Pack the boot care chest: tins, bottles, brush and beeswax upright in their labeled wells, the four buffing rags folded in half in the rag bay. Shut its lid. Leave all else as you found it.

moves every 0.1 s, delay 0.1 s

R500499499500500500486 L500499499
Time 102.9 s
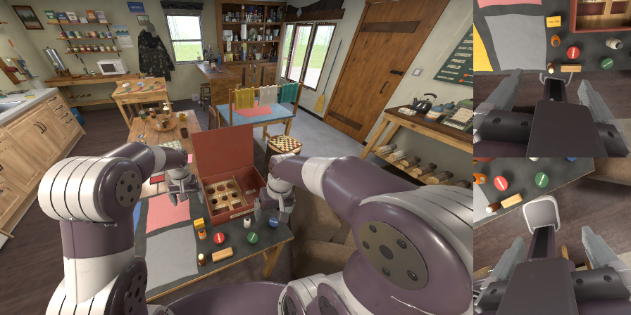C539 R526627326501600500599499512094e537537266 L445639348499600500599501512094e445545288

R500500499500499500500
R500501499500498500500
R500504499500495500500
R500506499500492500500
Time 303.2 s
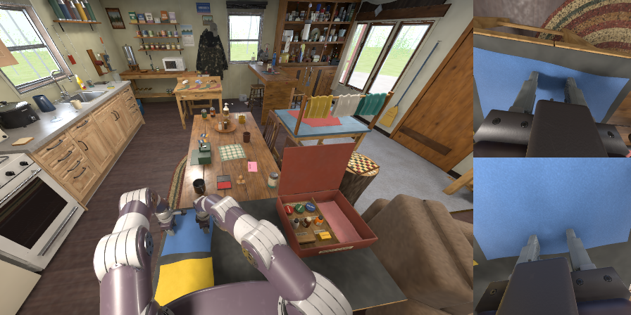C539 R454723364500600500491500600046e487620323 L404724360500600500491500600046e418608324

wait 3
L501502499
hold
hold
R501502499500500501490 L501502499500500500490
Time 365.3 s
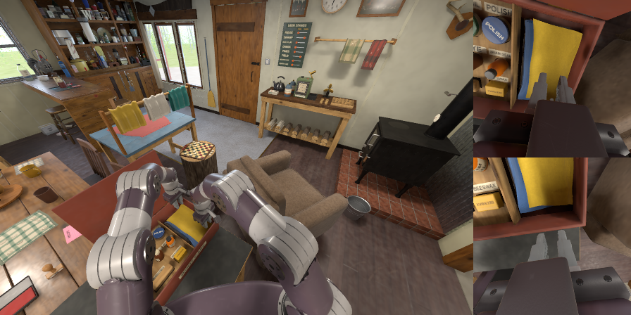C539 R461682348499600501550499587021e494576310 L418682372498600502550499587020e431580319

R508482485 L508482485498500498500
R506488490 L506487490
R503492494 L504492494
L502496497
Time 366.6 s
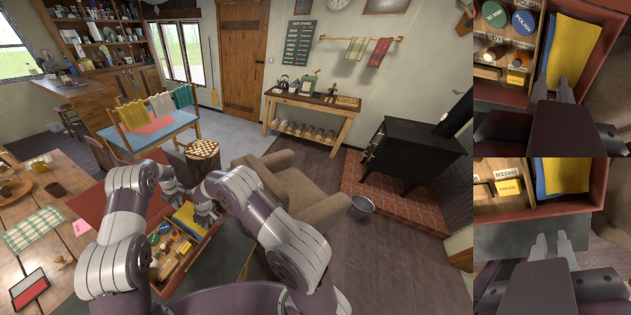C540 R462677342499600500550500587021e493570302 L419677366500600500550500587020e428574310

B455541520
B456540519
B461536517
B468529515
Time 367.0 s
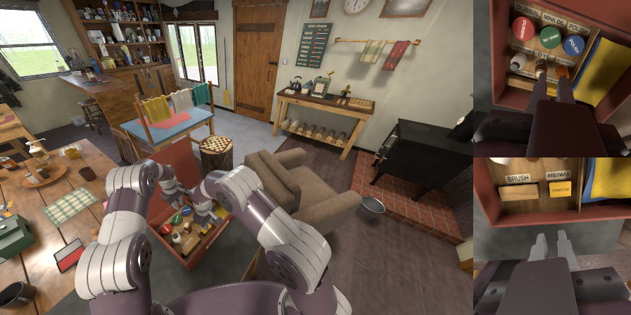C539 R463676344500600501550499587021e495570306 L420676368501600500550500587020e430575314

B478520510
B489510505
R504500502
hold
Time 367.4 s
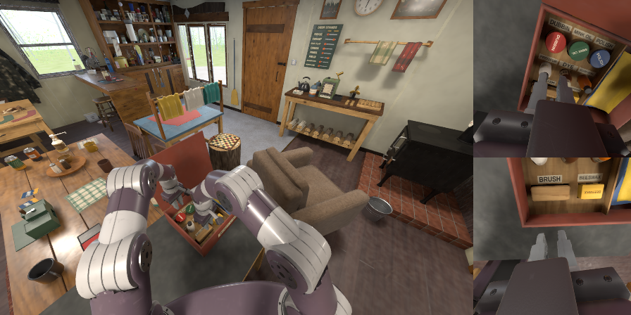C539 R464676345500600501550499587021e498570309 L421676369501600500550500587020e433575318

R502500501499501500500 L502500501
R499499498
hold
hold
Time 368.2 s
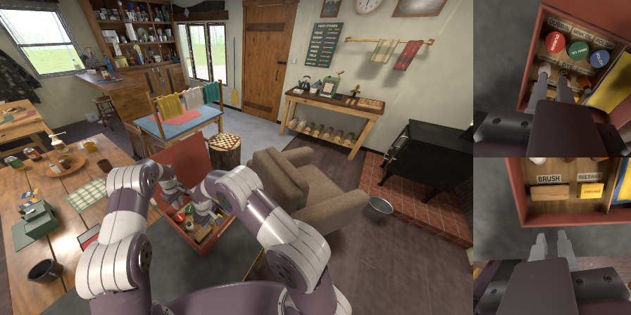C539 R463677344500600500550500586021e496570307 L420677368500600500550500587020e432575316

R503498498500501500500 L501496495500499500520
R507498498500502500500 L500493490500498500500
R511497498500503500500 L495488484500495501500
R515497497500505500500 L487485479500491501500
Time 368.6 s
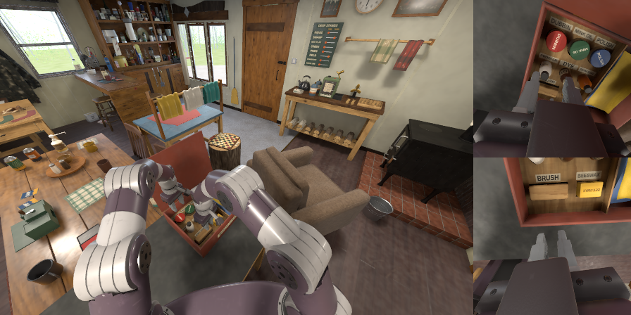C539 R464676343500600500552500585021e498569307 L420675366500600500548500588040e432571313

R521495496500507500500 L475484475502486501500
R525495496500508500500 L464484473503482501500
R527494496500509500500 L458486473504481501500
R527494496500510500500 L456488475505481502500
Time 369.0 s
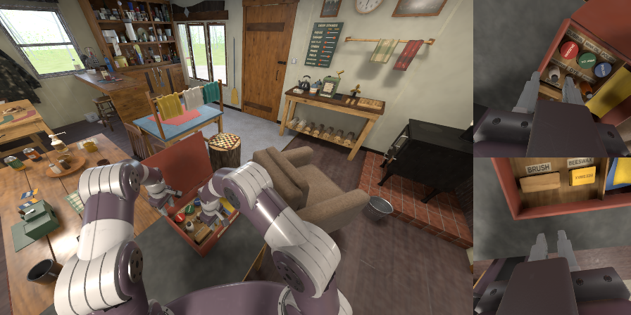C539 R473675342500600500561500580021e503565306 L407669355499600503528497596040e425564304

R527494497500509499500 L455490478506482503500
R527495497500509499500 L455490479507482504500
R527494496500509500500 L454490480508483505500
R528494496500509500500 L454489482509483506500
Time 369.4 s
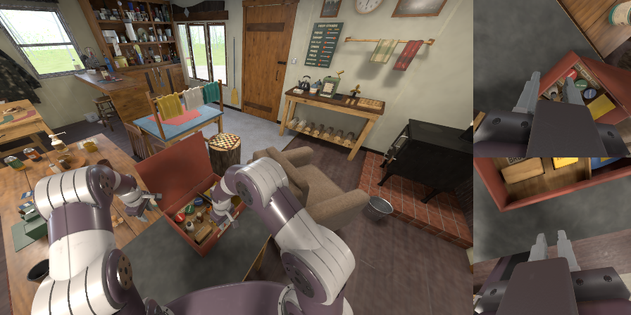C539 R484673341500600500571500570021e510561304 L388665346494599512502488599040e418560295

R527494496500509499500 L454488483509484507500
R526495496500509499500 L455488483510485508500
R526495496500509500500 L455487483510486509500
R527495496500509500500 L455485483511486510500
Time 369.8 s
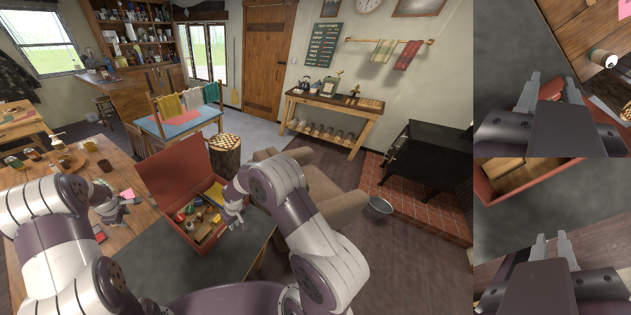C539 R495670339500600500580500560021e517557302 L369660339481595523482473595040e414557287

R527494496500509499500 L457483484511487511500
R528494496500509499500 L458481484511488512500
R528494497500509499500 L459479485511489512500
R526495497500509500500 L460477486512490513500
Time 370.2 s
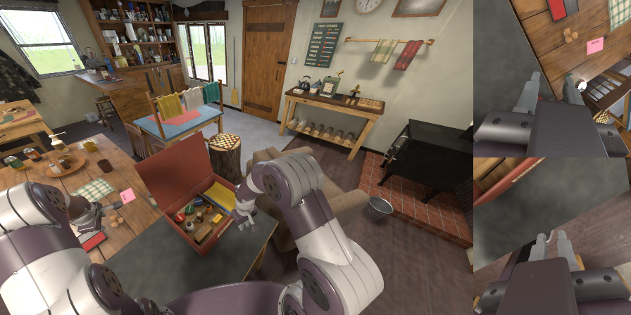C539 R506668338500600500587500549021e523554300 L351653333462587533471455584040e412556281

R522496497500507500500 L463474489512491514500
R518496497500505499500e505498497 L467472492512493515500e498495492
R512497498500504499500 L472469498512495516500
R507498499 L477467504512498516500
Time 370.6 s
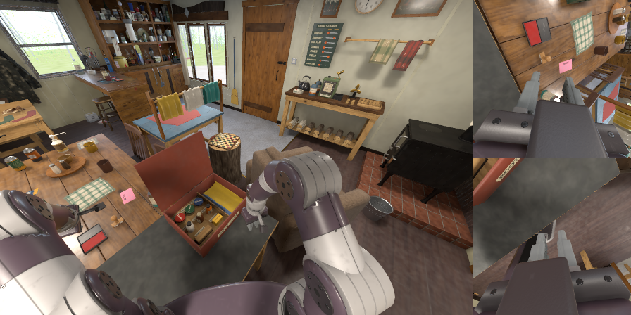C539 R514667337500600500591500541021e527553299 L336643330442571541472436572040e411554277

R504499499500501500500 L483467510510502516500
L488467514508505517500
L493471517504508517500
R501500499 L497476519501511516500
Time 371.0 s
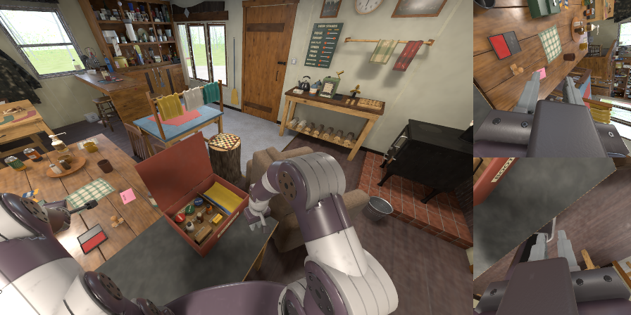C539 R516667337500600500592500539021e527553299 L329630335430549552492423563040e412554276

L501481520500514514500
L504484520499515513500
L506486521498515512500
L507488521497515512500
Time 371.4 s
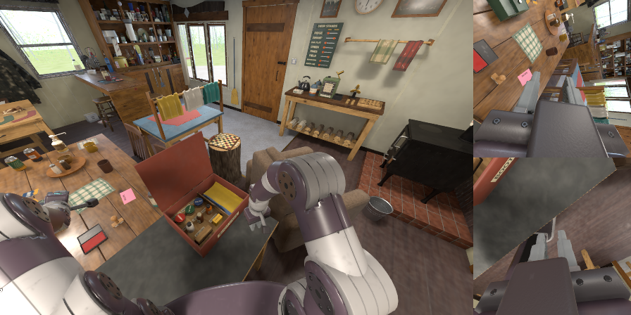C539 R516667337500600500592500539021e527553299 L330623344433536565520424562040e411555277

L509491521496516511500
L511494520496516511500
L512494520497516511500
L513496519497517510500
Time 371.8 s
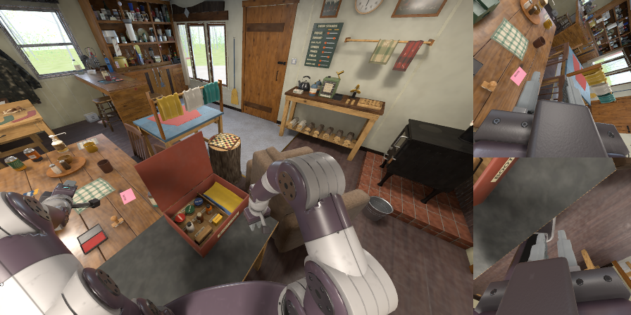C539 R516667337500600500592500539021e527553299 L333620353444530577546433559040e408557279

L514496518496517510500
L515498517496516510500
L516499516497516510500
L517500516498517509500
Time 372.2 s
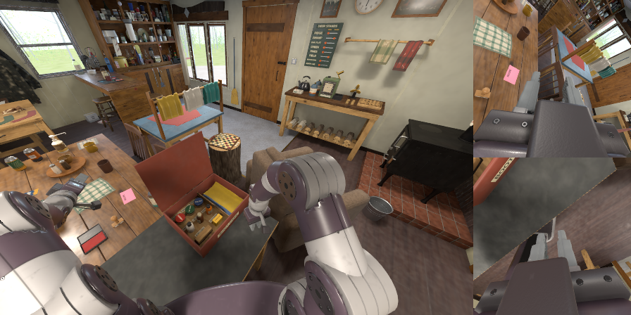C539 R516667337500600500592500539021e527553299 L339619362460528587568445549040e406559281

L518502514497517509500
R501499499 L518502513497517509500
L519503511498518509500
L520504510498518508500
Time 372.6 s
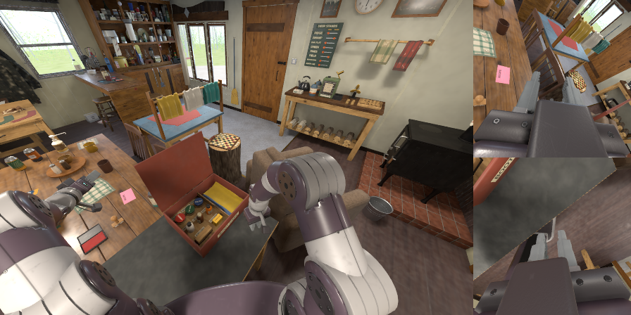C539 R516667337500600500592500539021e527553299 L346621368479528594585457532040e402562283

L520506509498517508500
L520507508498517507500
L521508506499518507500
L521508505499519507500
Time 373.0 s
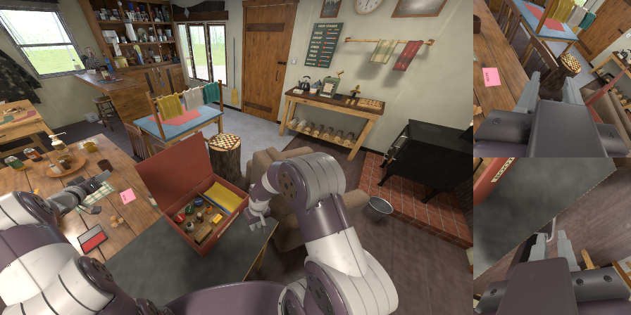C539 R516667337500600500592500539021e527553299 L354624372500529596594468510040e399565285

L519507504500519506500
L519507503502519505500
L518504504504518503500
L517500505507518501500
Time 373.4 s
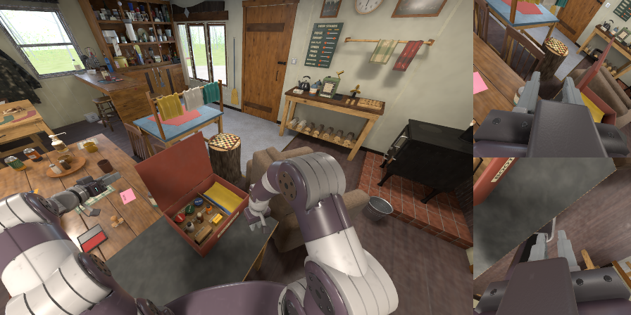C539 R516667337500600500592500539021e527553298 L362628374524529593596476483040e394571289

L515495504510516499500
L513491503512515497500
L513489500512515497500
L514489496512514497500
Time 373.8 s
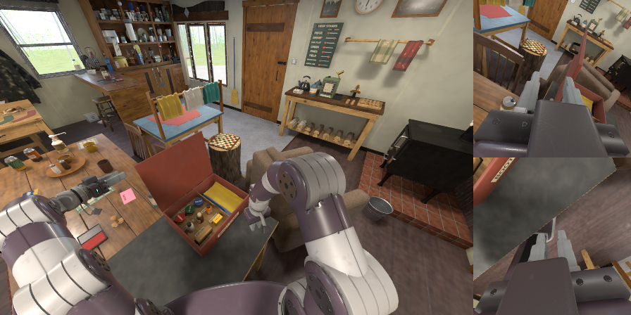C539 R516667337500600500592500539021e527553298 L368626376546516587588478458040e388581292

L514490494511512497500
L511492493509510497500
L508494495506507498500
L505496496503504499500
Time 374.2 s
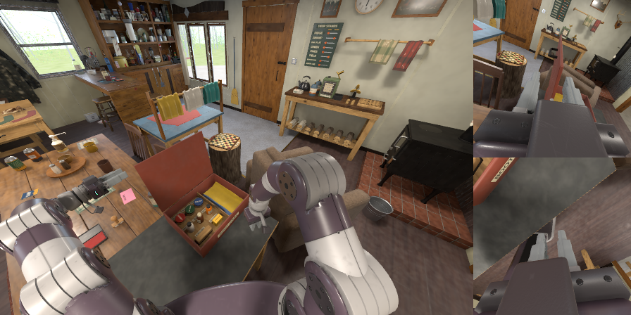C539 R516667337500600500592500539021e527553298 L372623374560502580579482441040e386586294

L503498498502502499500
L502499498
hold
hold
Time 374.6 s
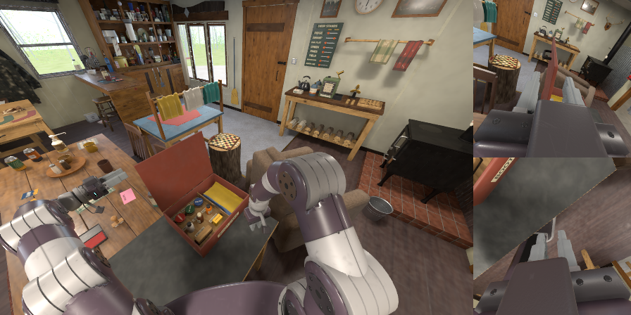C539 R516667337500600500592500539021e527553298 L373622373562500578577483438040e386587294

L502498500
L504498501
L507499503
L509499504
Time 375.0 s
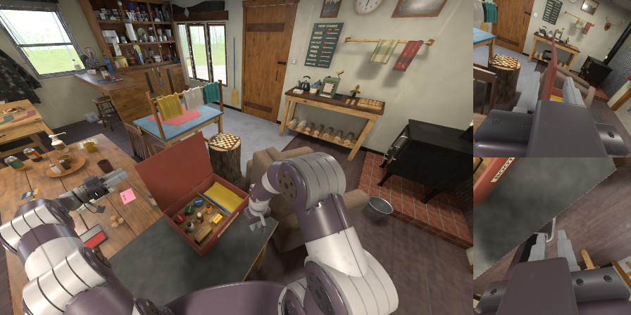C539 R516667337500600500592500539021e527553298 L374622374562500578577482439040e386587295

L512499507
L513499509
L513499510499499501500
L513499510
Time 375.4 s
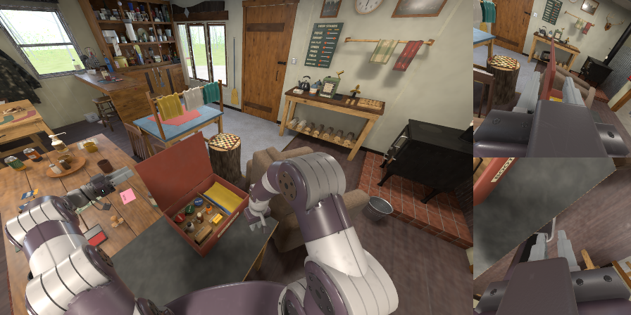C539 R516667337500600500592500539021e527553298 L379622378562500578577483439040e389585297

L513499510500500500500
L512499511
L510499510
L508499507
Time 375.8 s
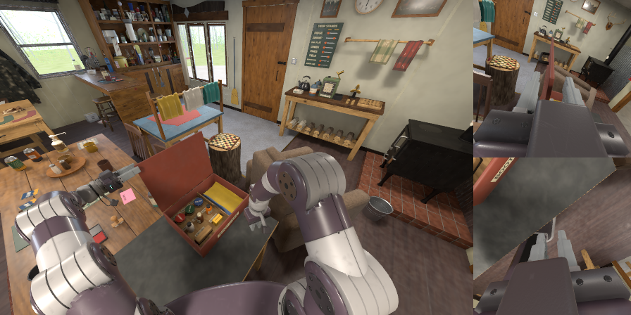C539 R516667337500600500592500539021e527553298 L383623383562500578577482439040e391585299

L506499504
L504498502
hold
hold
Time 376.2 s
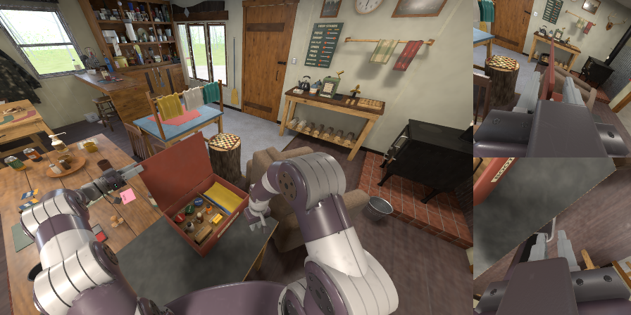C539 R516667337500600500592500539021e527553298 L384622385562500578577482439040e392585300

hold
L501499499500500500474
hold
hold
hold
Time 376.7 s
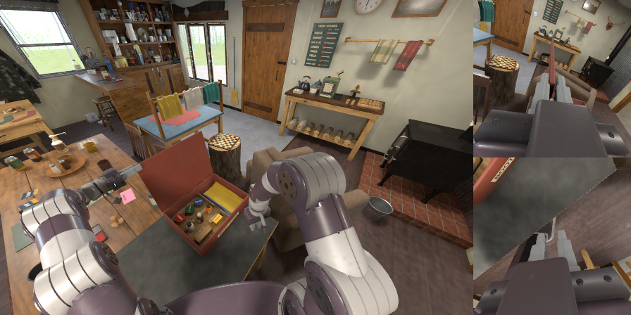C539 R516667337500600500592500539021e527553298 L384623385562500578577482439014e392585300

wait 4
L503498498501500501500
L506498496502500502500
L509497493502500503500
L512496490503500504500
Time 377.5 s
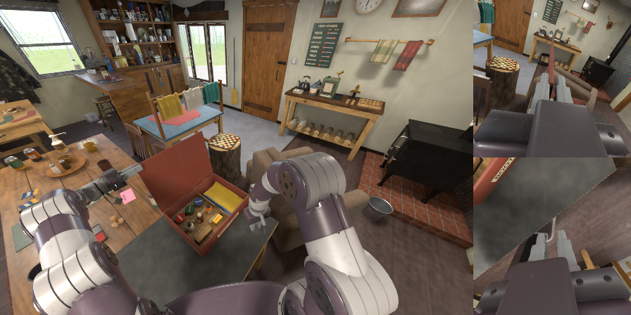C539 R516667337500600500592500539021e527553298 L386622383562500579578485439014e393583299

L517496487504501506500
L520497484505501507500
L521498483506500508500
L521498483506500508500
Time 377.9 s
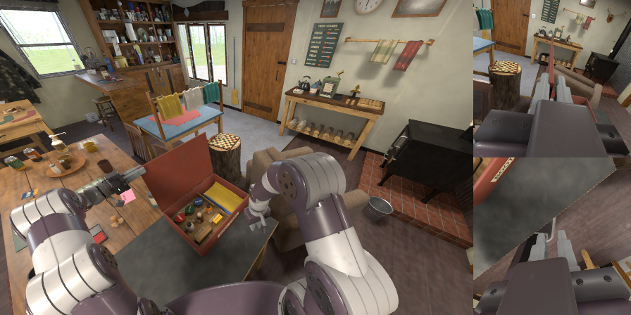C539 R516667337500600500592500539021e527553298 L393621378562500579579497438014e397577296

L521499484506501507500
L521500484506501507500
L521500484506501508500
L520501484505501508500
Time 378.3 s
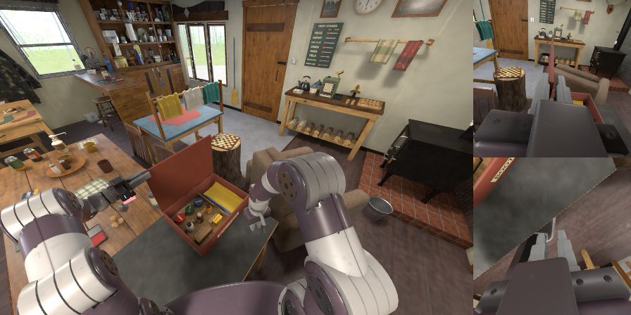C539 R516667337500600500592500539021e527553298 L401622371562500579578511439014e401572293

L518502486504500506500
L514502489504500505500
L509501493
L506500495501501502500
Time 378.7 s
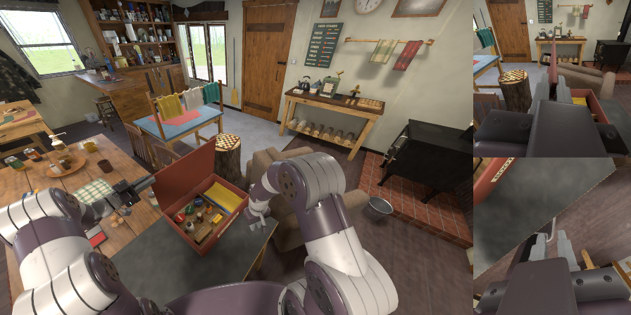C539 R516667337500600500592500539021e527553299 L407623367562500579577520439014e403570291

hold
hold
hold
L502499498501500500500
L504500496502500501500
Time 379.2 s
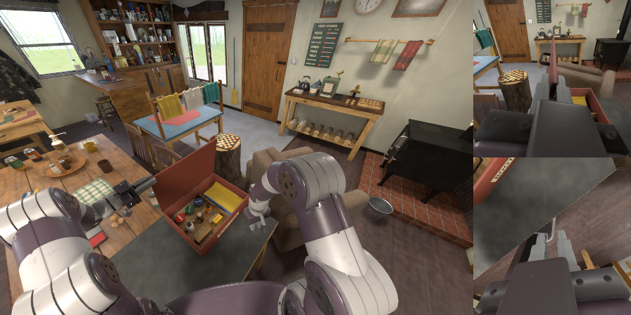C539 R516667337500600500592500539021e527553298 L408623366562500578576521439014e404569291

L508501493503500503500
L511502490504500504500
L516504487504500505500
L519506485505500507500
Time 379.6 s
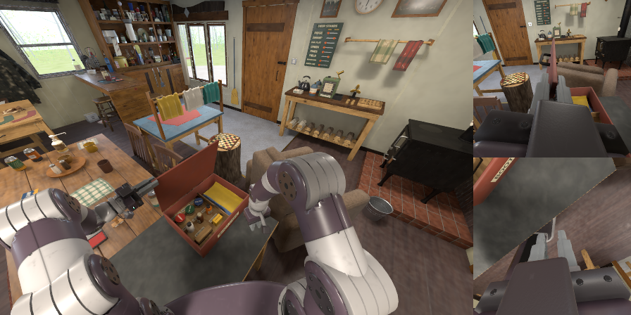C539 R516667337500600500592500539021e527553298 L412624362562499578575528441014e405568290

L520507484506500508500
L520508484506500508500
L520509484506500508500
L519510484506501508500
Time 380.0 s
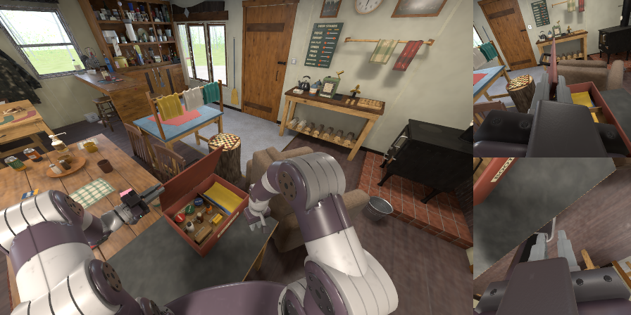C539 R516667337500600500592500539021e527553299 L420628356562500579572542444014e408568288

L519511485506501507500
L518512485506500507500
L518513485506500508500
L518513486506500508500
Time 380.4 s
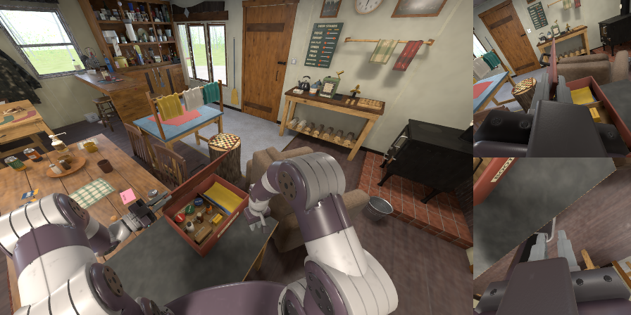C539 R516667337500600500592500539021e527553299 L428633350562499578566554448014e409570287

L517514486506500508500
L517514486505500507500
L516515486505501507500
L516516487506501508500
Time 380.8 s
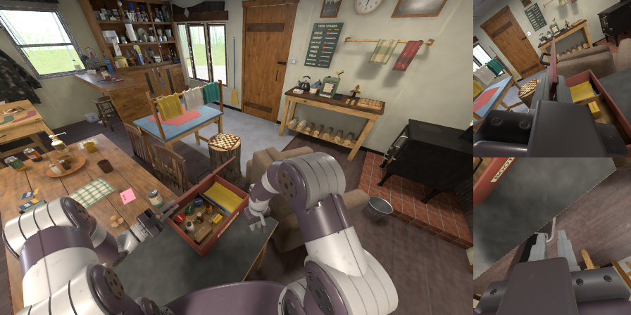C539 R516667337500600500592500539021e527553299 L435640345562500578560565453014e410573288

L515517487506500508500
L515517488506500507500
L514518488506500507500
L513518489506500508500
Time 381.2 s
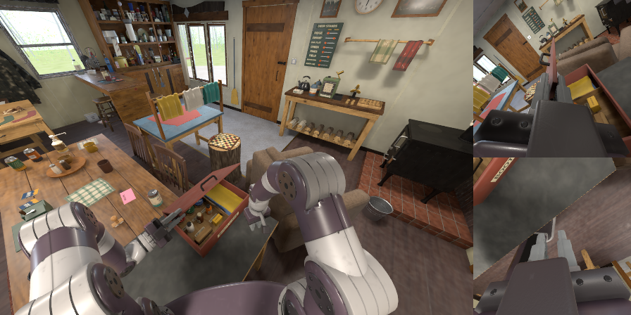C539 R516667337500600500592500539021e527553299 L441647340562499578552575460014e409580289

L513519489506500508500
L513519489505500507500
L512520490505501507500
L511520490506501507500
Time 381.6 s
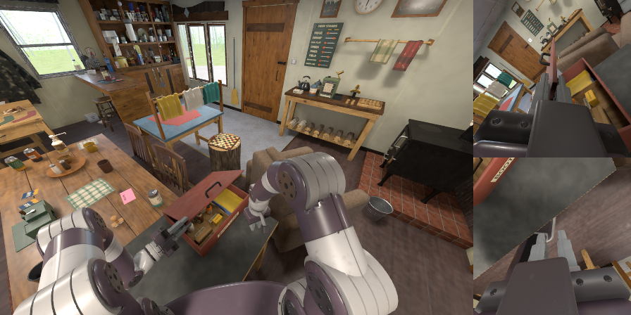C539 R516667337500600500592500539021e527553299 L446656336562500578543584466014e409588291

L511521491506500508500
L510521491506500508500
L509522491506500507500
L509522492505500507500
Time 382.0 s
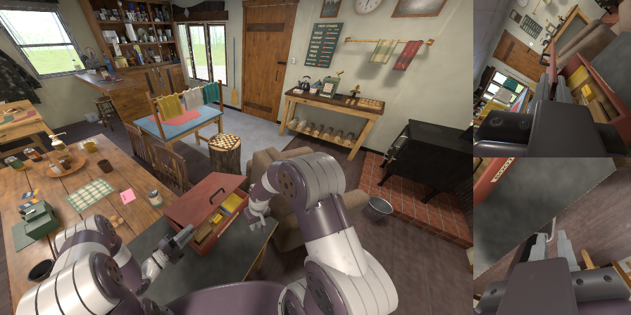C539 R516667337500600500592500539021e527553299 L450666332563499578533591474014e409598292

L508522493505500508500
L508523493506500508500
L507523493506500507500
L506523494505500507500
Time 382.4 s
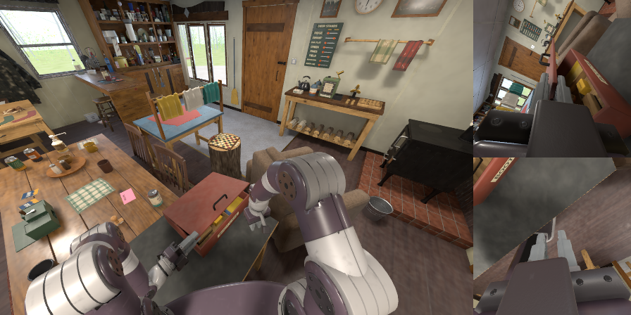C539 R516667337500600500592500539021e527553299 L453676330562499578523596483014e409609293

L506523495505500508500e499524503
Re500500499 L505523495505500508500
L504520496505500506500
L503515497504500505500
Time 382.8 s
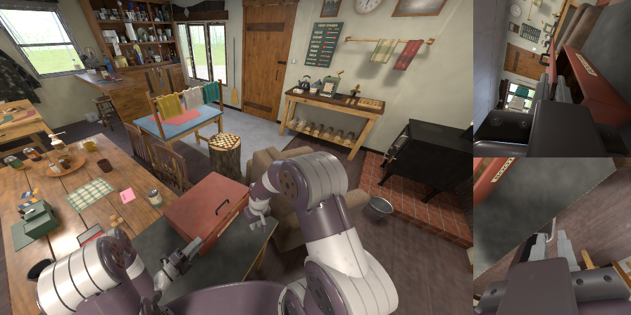C539 R516666337500600500592500539021e527552298 L455685328562499578513599490014e409618294

L502510497502500503500
L501505498501500502500
L501502498
hold
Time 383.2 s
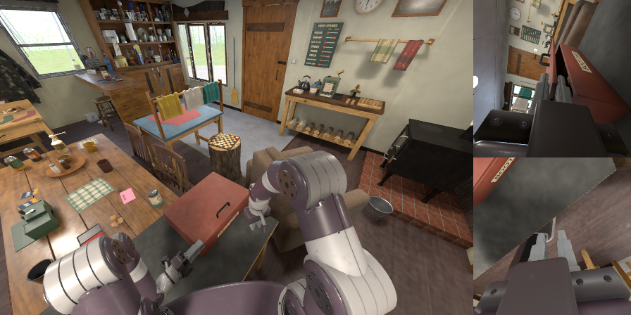C539 R516666337500600500592500539021e527552298 L456688328562500578509599493014e410622293

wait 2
L501499498
L503501497501500501500
L504502496501500502500
L505503496501500502500e499505504
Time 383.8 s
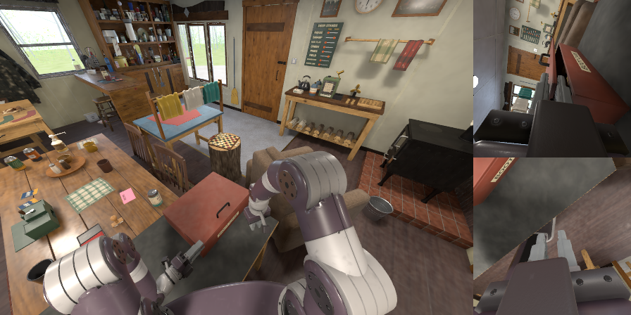C539 R516666337500600500592500539021e527552298 L456689327562500578509599493014e410622293

L505503496e498506505
L504503496501500501500
L504502496502500502500
L503503497
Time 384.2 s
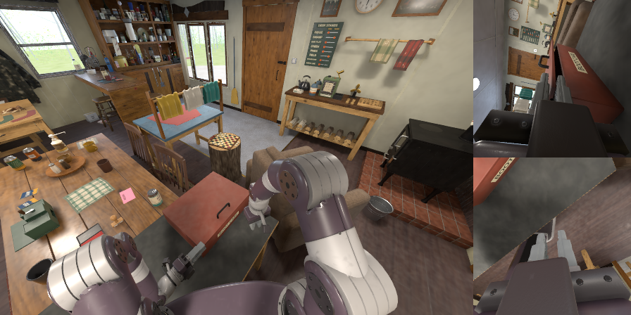C539 R516666337500600500592500539021e527552298 L458690326562500578506600495014e410624294

L503504498501500502500
L502504499502500502500
L501504499502500502500
L501503499
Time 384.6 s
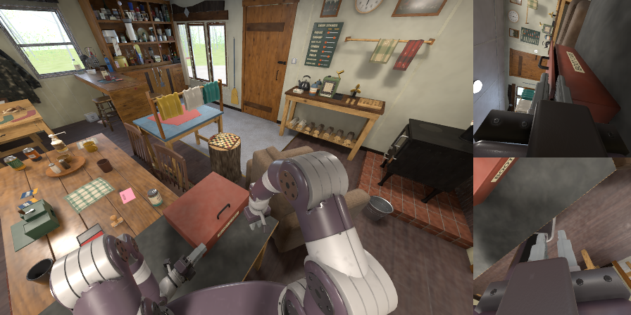C539 R516666337500600500592500539021e527552298 L458692326562500578503600497014e410626294

L501503499501500502500
L501503499502500502500
L500503499
L500502499501500501500
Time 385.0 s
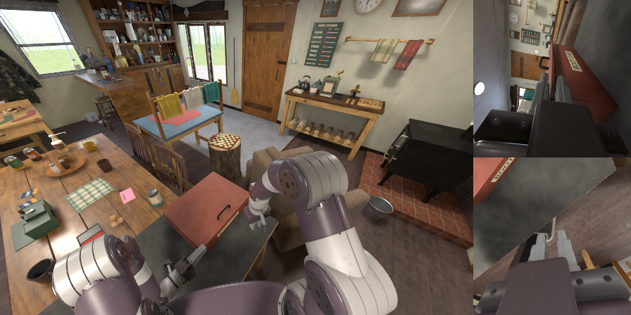C539 R516666337500600500592500539021e527552298 L458694326562500578501600499014e411628294

L500502499
L500503499500500501500
L500499499500500500500
hold
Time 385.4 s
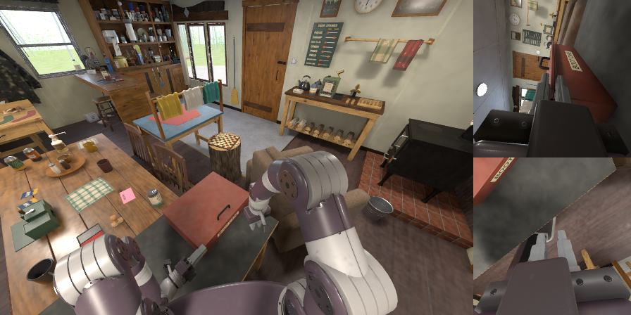C539 R515666337500600500592500539021e527552298 L458694326562499578500600501012e410629294

hold
hold
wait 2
L500500499
L501500499499500501500
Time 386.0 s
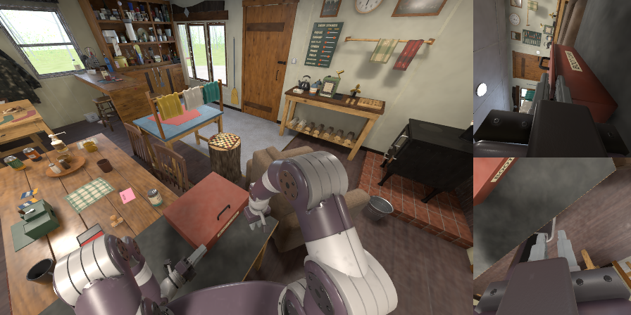C539 R516666337500600500592500539021e527552298 L458694326562499578501600500013e410629294

hold
L502500498
hold
L503501497
